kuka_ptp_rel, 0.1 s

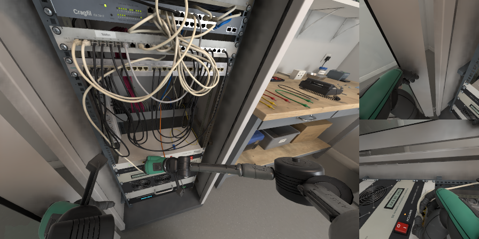R joints 69 43 -88 96 23 -14 -17, 579 -34 613, 71 7 -70, -3 100 7, 0, tips 18 35 107, 19 56 109, 6 45 63, -10 42 56, -22 42 51. L joints 7 1 -38 143 126 115 -89, 393 145 769, 41 -12 -90, -22 -98 3, 96, tips 15 12 123, 21 -106 124, 4 -106 125, -13 -107 122, -28 -104 102. Torso joints 124. Camera 218 -28 1169, 75 -28 -60, -28 -96 9

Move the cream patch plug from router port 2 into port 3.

R: PTP_REL {A1 0.68, A2 -0.31, A3 -0.64, A4 -0.81, A5 0.65, A6 0.53, A7 -0.13}
R: GRIP(0.0)
L: PTP_REL {A1 0.03, A2 -0.03, A3 0.06, A4 -0.07, A5 0.06, A6 -0.02, A7 -0.01}
